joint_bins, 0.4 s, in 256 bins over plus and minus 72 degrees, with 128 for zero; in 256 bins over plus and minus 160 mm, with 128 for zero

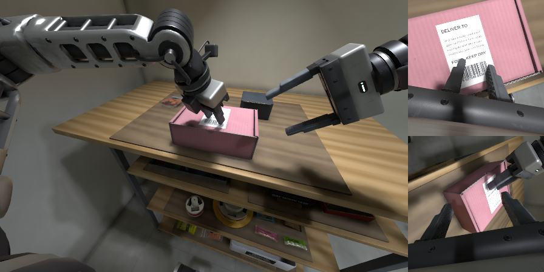R joints 129 47 -113 107 -30 50 44, 410 -45 163, 3 77 -64, 4 64 77, 82. L joints 120 46 -99 120 -90 70 50, 448 108 107, 48 -22 -85, -44 -90 -1, 35. Torso joints 269. Base. Camera 122 28 295, 75 25 -61, 32 -95 0

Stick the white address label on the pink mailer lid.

128 129 128 128 128 129 128 190 127 128 128 129 127 128 129 82 128 128 128 128
